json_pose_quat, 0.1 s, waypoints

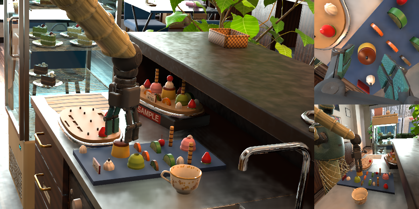R 683 -263 85, 0 0 -100, 64 -77 -1, 65. Base. Camera 466 -1687 657, 21 93 -31, 98 -19 8
{"arm": {"position": [0.683, -0.263, 0.085], "rotation": [0.002, -0.940, -0.343, 0.001], "gripper": 0.065}, "base": [0.000, 0.000, 0.000]}

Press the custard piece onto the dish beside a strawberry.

{"arm": {"position": [0.683, -0.263, 0.078], "rotation": [0.001, -0.939, -0.343, 0.002]}}
